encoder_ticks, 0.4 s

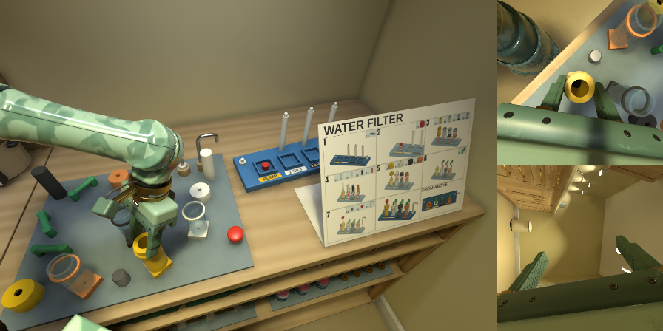R joints 5 21 -120 33 -64 109 -150, -191 -203 744, -79 54 29, 0 -47 88, 110. L joints 104 60 -121 128 129 -105 75, 275 296 982, -38 15 -91, 38 93 0, 44. Torso joints 386. Base. Camera 126 27 1425, 67 23 -71, 33 -94 0
2107,2289,685,2426,1320,3285,342,110,3236,2736,668,3499,3520,858,2898,44,386,0,0,2048

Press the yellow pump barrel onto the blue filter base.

2107,2288,684,2424,1320,3286,341,110,3272,2734,670,3508,3563,830,2904,32,386,0,0,2048
